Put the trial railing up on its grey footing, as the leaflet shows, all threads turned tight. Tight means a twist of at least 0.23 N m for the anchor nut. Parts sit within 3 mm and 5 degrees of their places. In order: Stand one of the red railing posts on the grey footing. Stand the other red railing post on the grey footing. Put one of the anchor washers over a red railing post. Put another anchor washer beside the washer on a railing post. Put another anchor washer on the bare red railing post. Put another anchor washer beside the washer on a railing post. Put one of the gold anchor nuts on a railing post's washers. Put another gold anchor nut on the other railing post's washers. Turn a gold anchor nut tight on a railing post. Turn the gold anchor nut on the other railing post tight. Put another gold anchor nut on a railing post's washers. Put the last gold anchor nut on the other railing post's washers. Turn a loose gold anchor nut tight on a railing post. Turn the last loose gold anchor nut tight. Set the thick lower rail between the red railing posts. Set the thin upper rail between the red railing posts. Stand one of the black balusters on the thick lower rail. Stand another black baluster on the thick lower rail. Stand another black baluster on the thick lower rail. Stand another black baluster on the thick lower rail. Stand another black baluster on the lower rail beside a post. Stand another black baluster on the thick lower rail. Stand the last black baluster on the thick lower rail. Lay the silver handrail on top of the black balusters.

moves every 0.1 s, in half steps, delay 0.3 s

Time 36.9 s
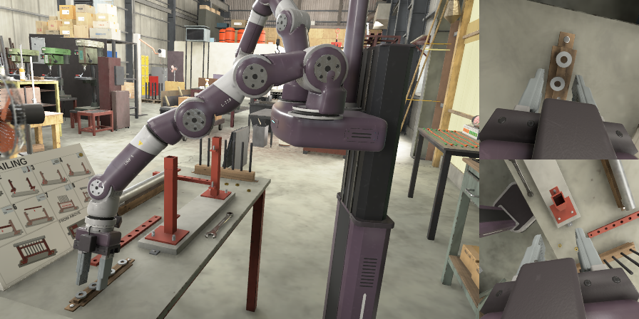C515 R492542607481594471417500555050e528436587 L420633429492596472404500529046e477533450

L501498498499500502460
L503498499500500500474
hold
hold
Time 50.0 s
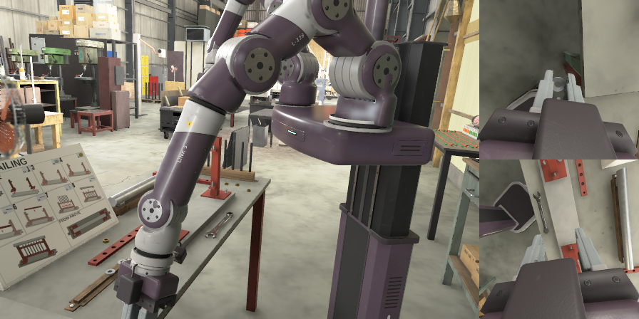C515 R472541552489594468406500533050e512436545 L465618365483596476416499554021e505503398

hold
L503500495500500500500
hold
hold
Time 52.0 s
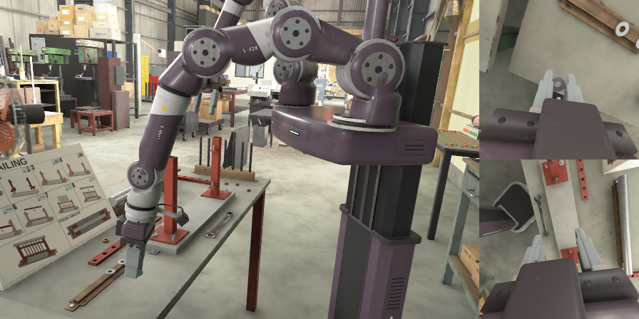C515 R471542551489594467405500532050e511436540 L447618421486599498500502600021e487498422

L521498623510560507500
L523498624510562507500
L524498622511560509500
L524498619511558509500
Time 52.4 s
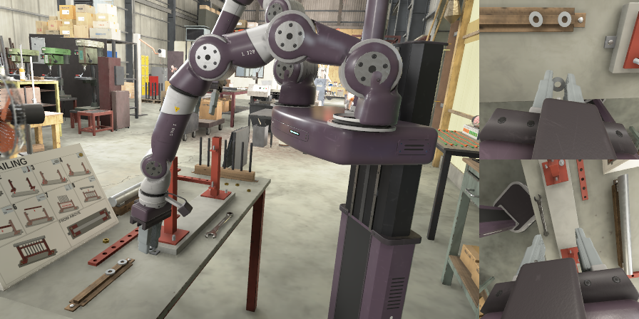C515 R471542551489594467405500532050e511436540 L449618453487599511552497586021e488500436

L522502608509552511500
L518508592508544510500
L512512561506530506500
L507514533505518503500
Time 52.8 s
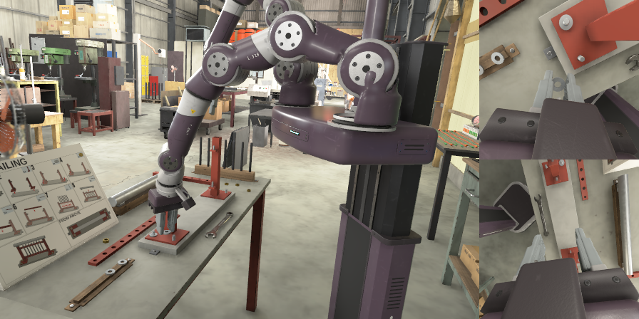C515 R471542551489594467405500532050e511436540 L454618479489597522584498554021e494503450

L503508514
hold
hold
hold
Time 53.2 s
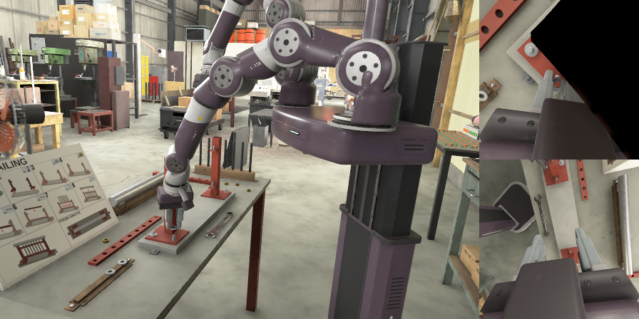C515 R471542551489594467405500532050e511435540 L456621491490596527593499536021e498509456

L503498499
hold
L502504497501500503500
L502508497
L502508497
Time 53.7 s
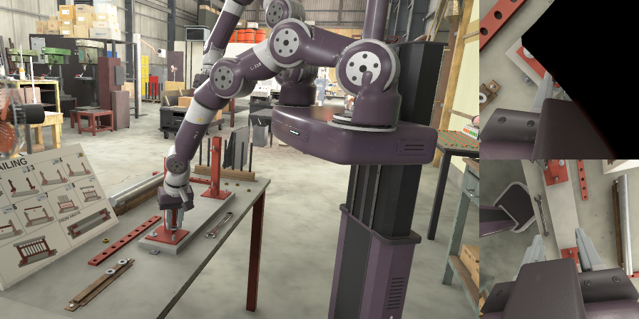C515 R471542551489594467405500532050e511436540 L457621492490596528593500536021e498510456

L501508498
L501510498
L503510499
L504508498
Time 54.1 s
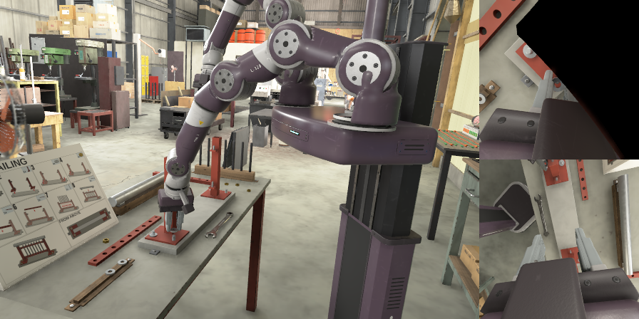C515 R471542551489594467405500532050e511436540 L456623491489595528593501536021e498511456

L502508497
L501508498
L503508499
L503510499
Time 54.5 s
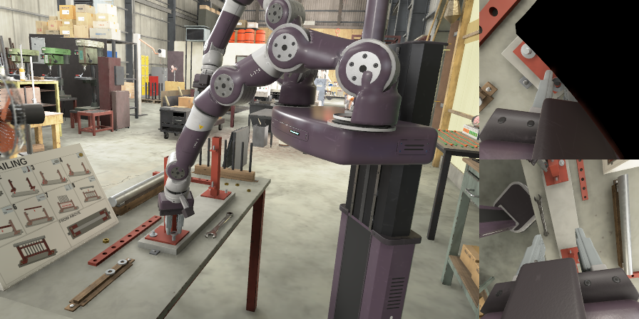C515 R471542551489594467405500532050e511436540 L456626491489595528593501536021e499514456

L501510498
L501508498
L503508499
L503508499
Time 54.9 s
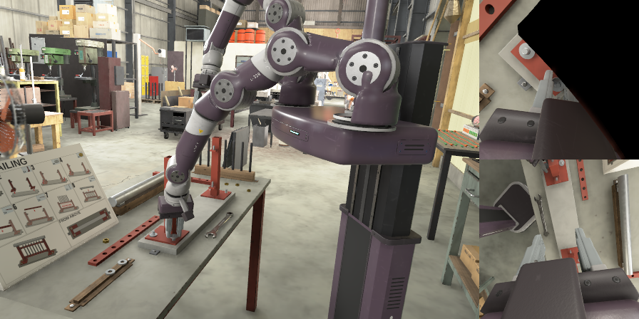C515 R471542551489594467405500532050e511436540 L456628491489595528593500536021e499517455

L501508498
L503498499
L501498498
L501498498
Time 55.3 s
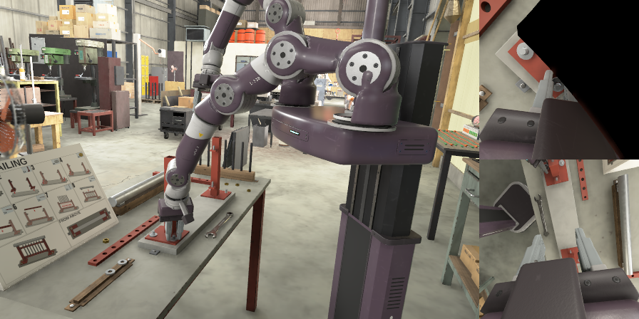C515 R471542551489594467405500532050e511435540 L456630491489595528593500536021e499519455

hold
hold
hold
L503498499500500500511
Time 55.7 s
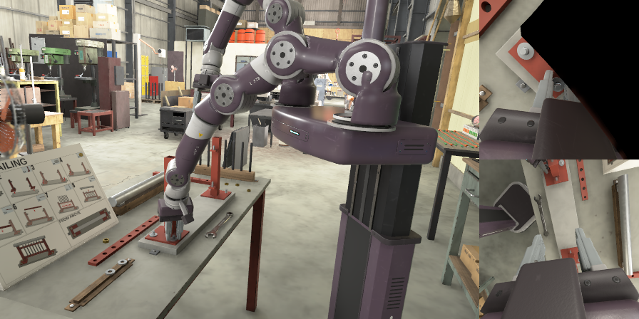C515 R471542551489594467405500532050e511436540 L456630491489595528593500536021e499519455

L501498498
hold
hold
hold
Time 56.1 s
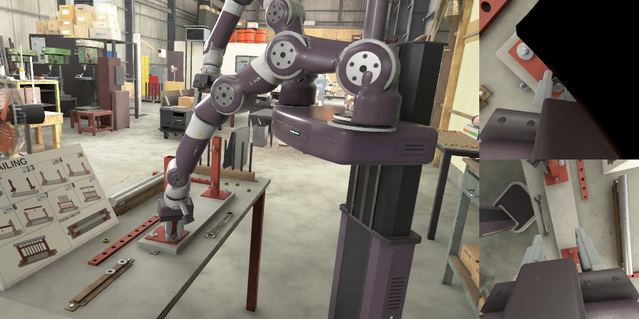C515 R471542551489594467405500532050e511435540 L456630491489595528593500536032e499519455

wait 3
L504498498
hold
hold
R492506473500500500496 L504470486
R479516445 L508442470502498501500
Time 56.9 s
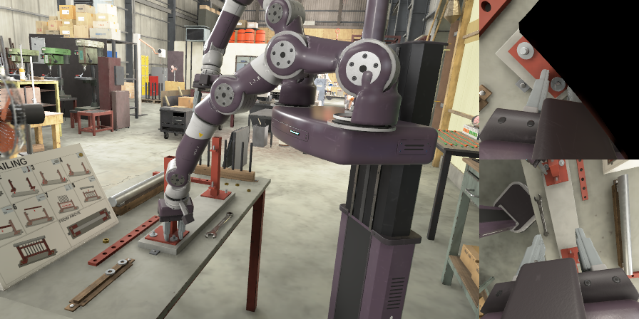C515 R471542551489594467405500532050e511436540 L456630491489595528593500537032e499519455

R468524418502500501500 L513426441502496501500
R459528400 L519424414500494500500
R455530391502498501500 L523428397499492497500
R455532391502498501500 L526436390499492497500
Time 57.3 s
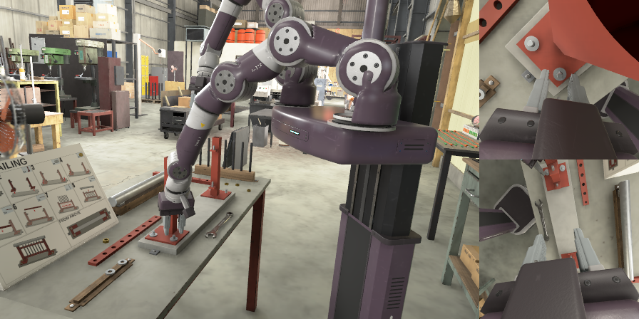C515 R468545543489594467405500532046e508436538 L457622487488595528593501538032e499512453

R457532392502500501500 L526442390500492500500
R456532393502500501500 L526442390500492500500
R456530393 L526442390499492497500
R457530392501500503500 L527442391499492497500
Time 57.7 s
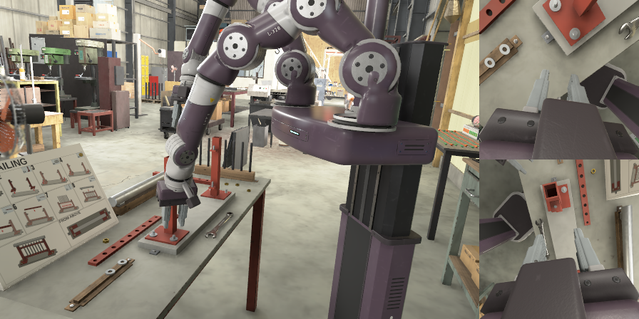C515 R457553520491595469405501531046e499439528 L461607464485595528590501543032e503494440

R455532391 L527444391498490499500
R455532391501498503500 L528442389498490499500
R455532391 L535442391499492497500
R454532392e481524463 L541442395501492498500e533444443
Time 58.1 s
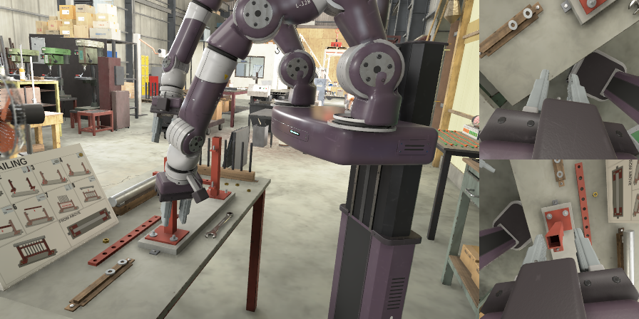C515 R447560497491595471405501530046e489446515 L466594440483595528587501549032e510480424

R456542396499500502500 L549442398500492500500
R458556405 L554440404498492499500
R466576422499500502500 L561442409499492497500
R475592440 L567442410499492497500
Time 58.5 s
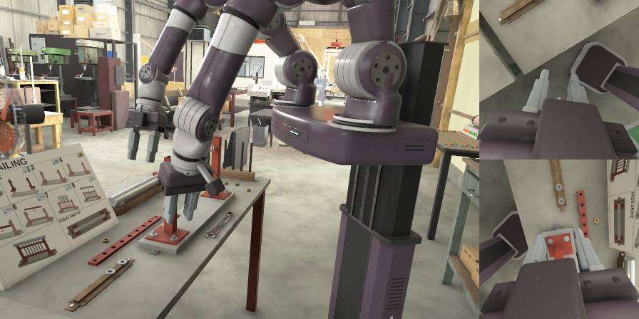C515 R437569473491595472404500530046e481455500 L474581415481594527584501555032e518468410

R485606461499500502500 L569442411499490497500
R493614481 L569442414501490498500
R499618494 L569442414501492498500
R502616501 L572442414499492497500
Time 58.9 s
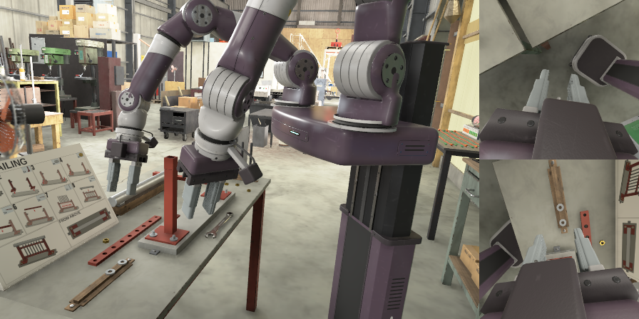C515 R430587457493596472404501529046e473474488 L487568394479594526580501561032e531457401

R501604503 L572442414499492497500
R501588503 L569442414501492498500
R499562502 L561448423501494498500
R499540502 L556456431499494497500
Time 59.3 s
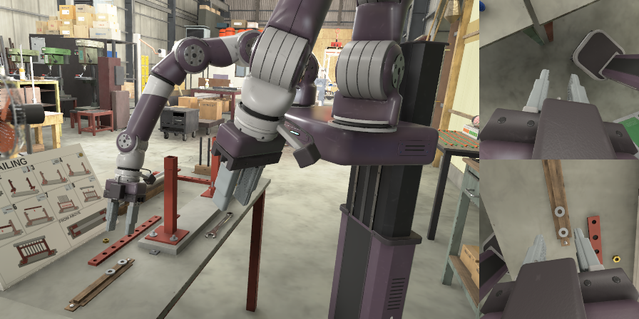C515 R429613455493596472404501529046e469497485 L503555375476594525575501566032e543449397

R499518502 L542468451
L527478470501498498500
L513488487
hold
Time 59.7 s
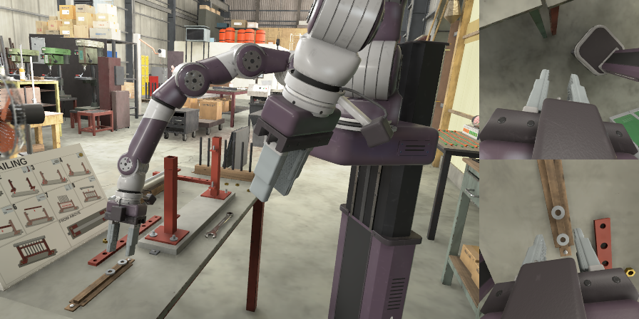C515 R429625455492596472404501529046e469513485 L514545360475594525572501570032e551446393

hold
hold
hold
Le491466477
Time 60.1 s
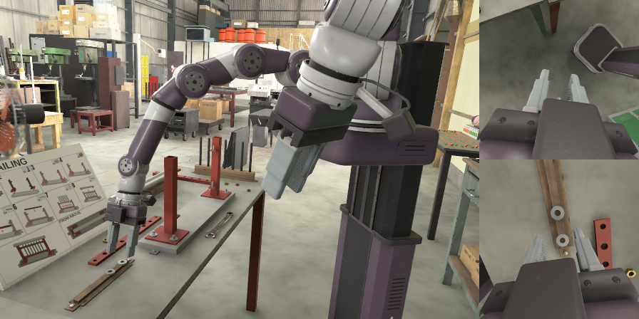C515 R429626455492596472404500529046e469514485 L517542355475594525571500570032e552445391

L501498506
hold
L502498504e490466479
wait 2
R501514506
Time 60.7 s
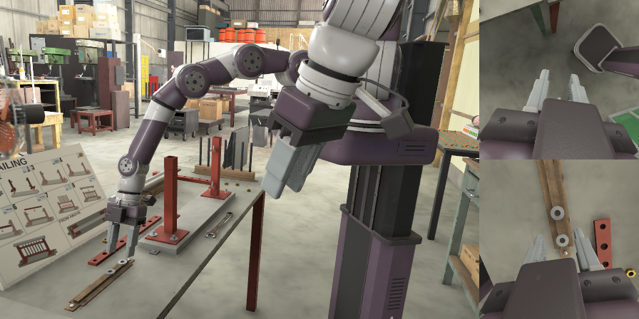C515 R429626455492596472404500529046e469514485 L517542356476594525571500570032e552445391

R502528508
R500526507
R499520504501500503500
R502514501
R504510501
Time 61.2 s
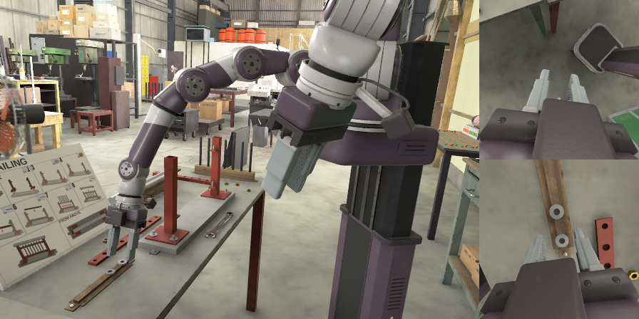C515 R429630456492596472404500529046e470517486 L517542356476594525571500570032e552445391

hold
hold
R501498503
R501498503500500500460
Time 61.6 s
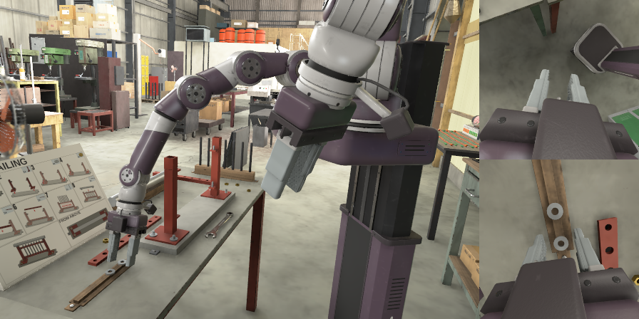C515 R429633456491596472404499529046e470521486 L517542356476594525571500570032e552445391

R501498503500500500460
R502498501500500500471
hold
hold
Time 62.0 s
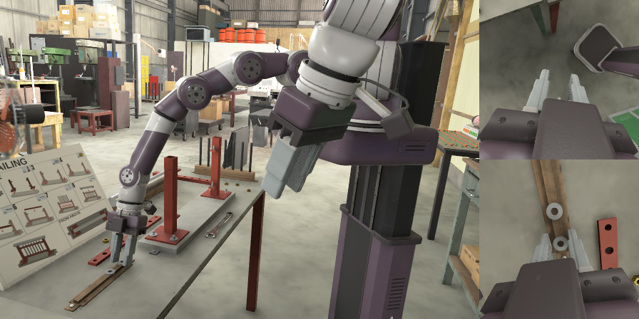C515 R429633456491596473404499529023e470521486 L517542356476594525571500570032e552445391

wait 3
R499470512
R494438523500502500500
R489412541501504498500
R483396558501504498500
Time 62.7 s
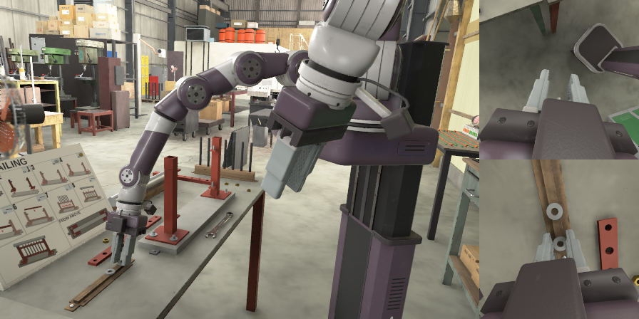C515 R429633457491596473404499529023e470521486 L517542356476594525571500570032e552445391

R481392569499506497500
R480392573499506497500
R480396573501506498500
R477396574501506498500
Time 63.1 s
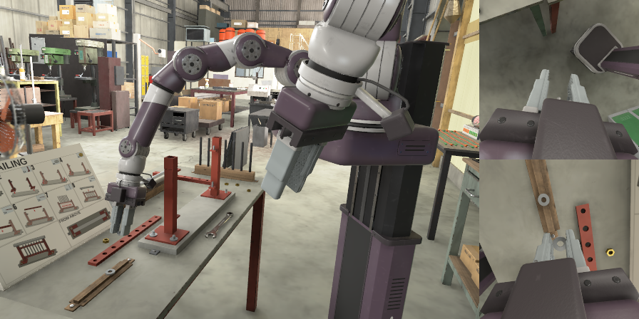C515 R425613466489596473405499532023e467503491 L517542356476594525571500570032e552445391

R477396574502506497500
R479394575502508497500
R478394577503508499500
R481400579501506498500
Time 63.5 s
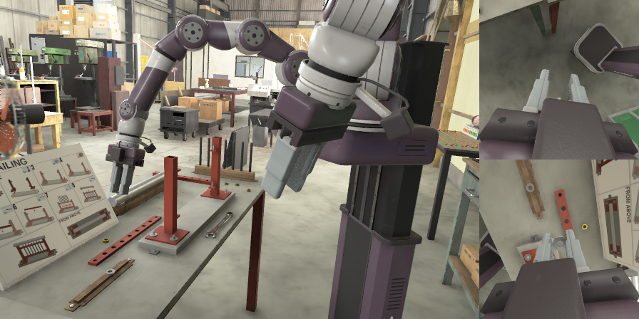C515 R421593480488596473407499536023e468482502 L517542356476594525571500570032e552445391

R489404589501508498500
R499418598501510498500
R514436608501512498500
R529454615503514499500
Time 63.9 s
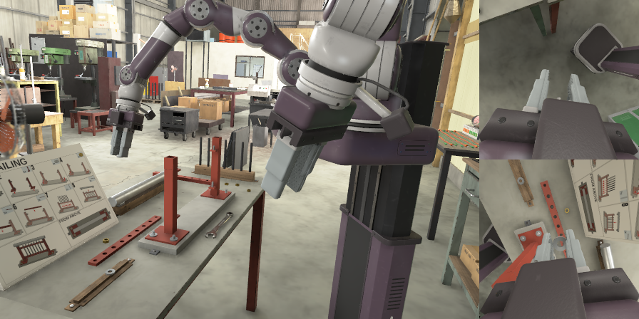C515 R416568499487596474409499542023e472467512 L517542356476594525571500570032e552445391

R541474622503516499500
R551490621501516498500
R554496620501516498500
R553498619503516499500
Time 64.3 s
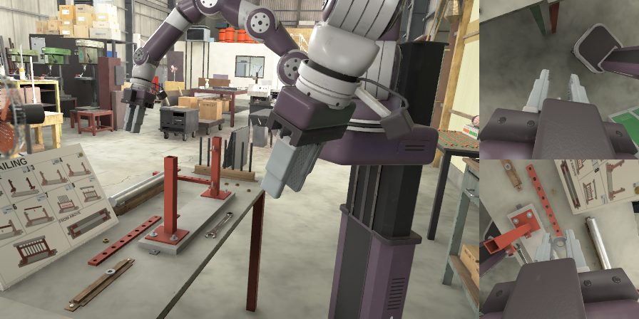C515 R419555523485596477414499551023e479457524 L517542356476594525571500570032e552445391

R554500620501516498500
R555500619501516498500
R562498616503516499500
R572498608503516499500
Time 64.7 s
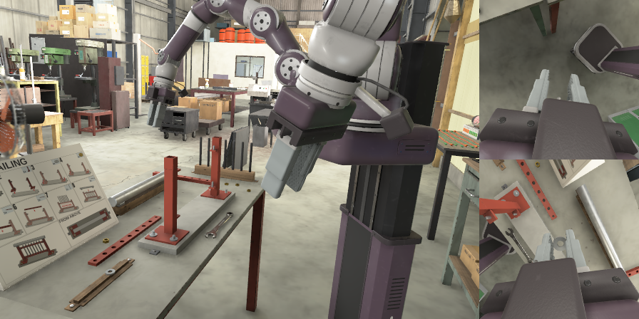C515 R431555549482596479421499561023e486454538 L517542356476594525571500570032e552445391

R585498600502514501500
R596498591500514500500
R606498578501514498500
R613500566501514498500
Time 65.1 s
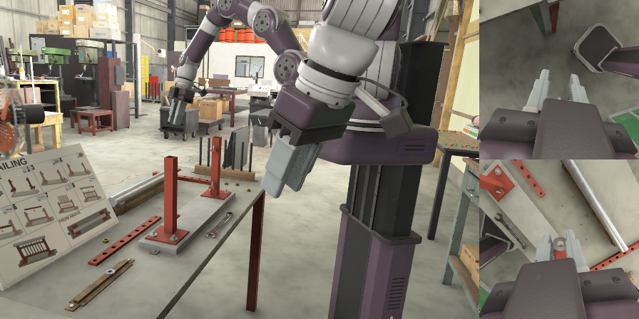C515 R445555573479596481429499570023e494453550 L517542356476594525571500570032e552445391

R617504559500512500500e560484536 Le500502500
R616512553500510500500
R608538548501510498500
R594568539499510497500
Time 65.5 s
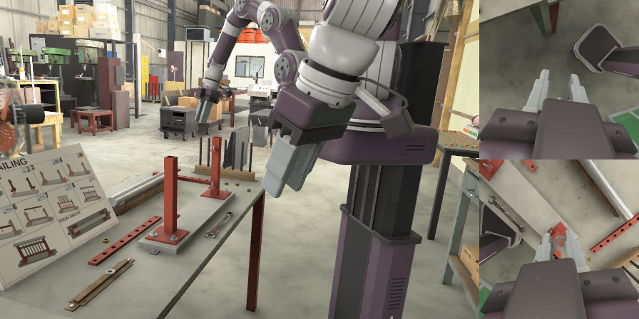C515 R467555590476596483436498577023e507451559 L517542356476594525571500570032e552445391

R564596526
R534616513501504498500
R516626506
R506628499
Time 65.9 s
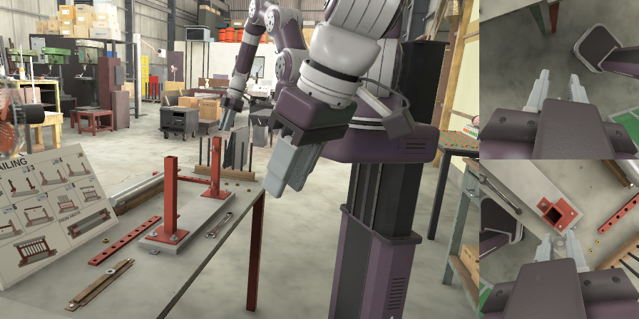C515 R487563598475595484441498581023e518454569 L518542356475594525571500570032e552445391

R502624497
R502622497e489604527
R502612497e492598523
R501596498 Le500496500
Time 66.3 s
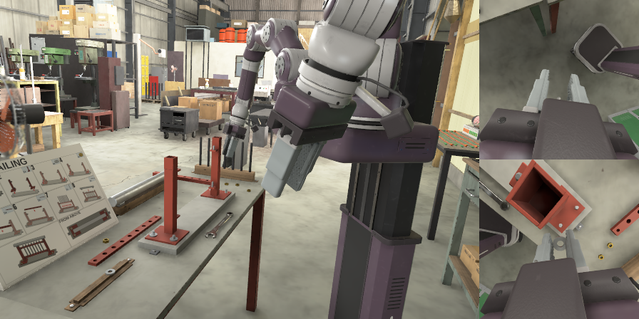C515 R491591601476596484443499582023e517475579 L517542356475594525571500570032e552445391

R501568498
R502544497
R502522497
hold
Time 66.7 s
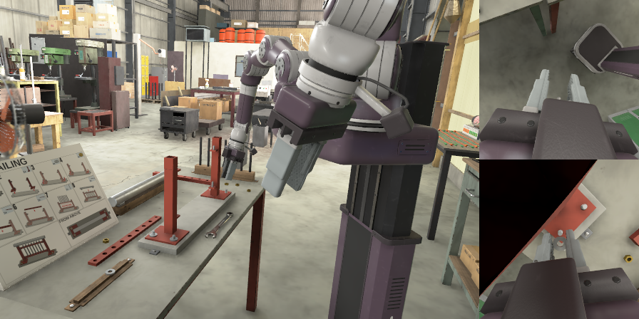C515 R491617600476596484443499582023e515497584 L517542357475594525571500570032e552445391

hold
hold
hold
hold
R499498497
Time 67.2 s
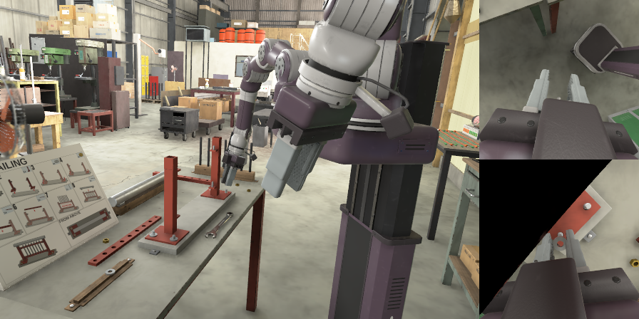C515 R492621600475596485443498582023e515503584 L517542356475594525571500570032e552445391

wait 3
R499500497
R498504496502498501500
R498508496
R498508499
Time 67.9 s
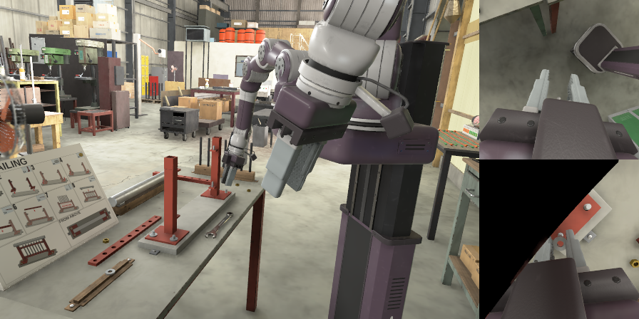C515 R491621600475596485443498582023e515503584 L517542356475594525571500570032e552445391

R500508500502500501500
R501508498
R501510498
R501510498
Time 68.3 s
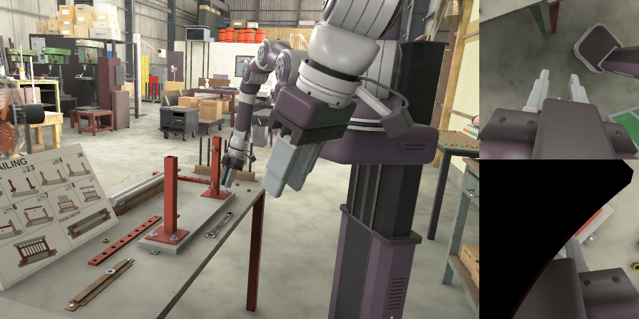C515 R491623600475596485442497582023e515505584 L517542356476594525571500570032e552445391

R501508498
R501508498
R501508498
R499512497
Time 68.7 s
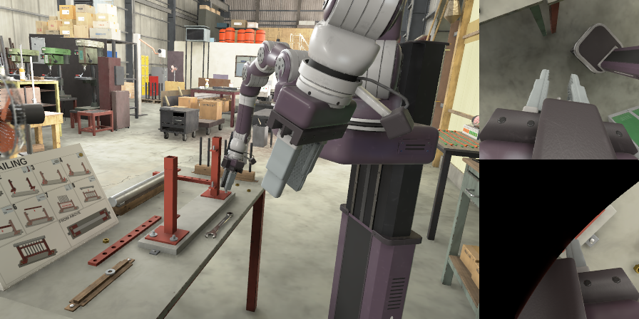C515 R491626600475596486442497582023e515507584 L517542356475594525571500570032e552445391

R501498498
R501494498
hold
hold
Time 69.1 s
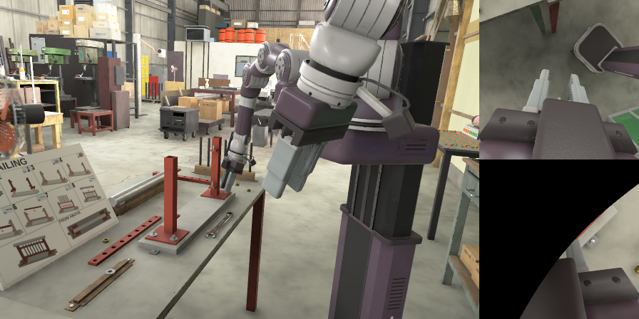C515 R491627600474596486442496582023e515509584 L518542356475594525571500570032e552445391

hold
hold
hold
R501500498
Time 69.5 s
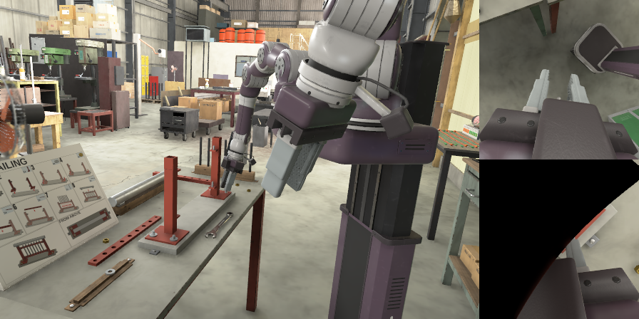C515 R491626600475596486442497582023e515508584 L517542356475594525571500570032e552445391

R501502498
R501504498
R501504498
R501502498
hold
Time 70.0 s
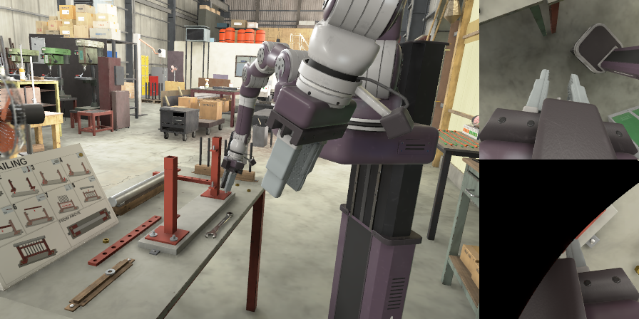C515 R491627600475596486442497582022e515508584 L517542356476594525571500570032e552445391

hold
R501502498
hold
R502502501
hold
R502502501
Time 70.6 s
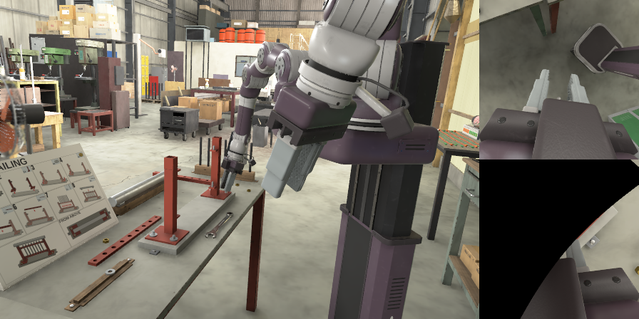C515 R491627600474596486442497582023e515509584 L517542356476594525571500570032e552445391

hold
R500504500
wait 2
R500502500
hold
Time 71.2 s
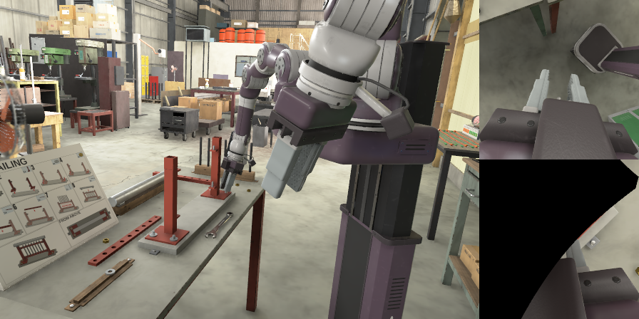C515 R490627600475596486442497581023e515509584 L518542356475594525571500570032e552445391

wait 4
R502502501
hold
R503502499
R502502497
R501502498
R499502497
hold
R499504497
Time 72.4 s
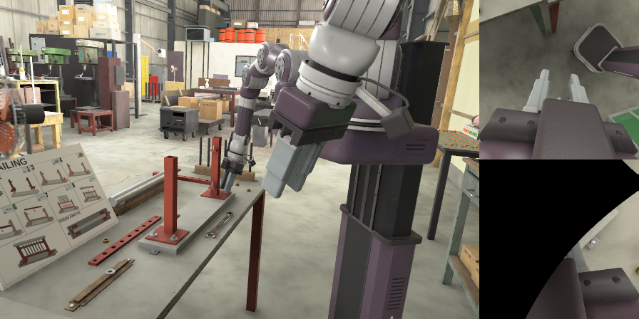C515 R490628600474596486442497582023e515509583 L517542356476594525571500570032e552445391

R497502498
R497502501
hold
hold
R498504503
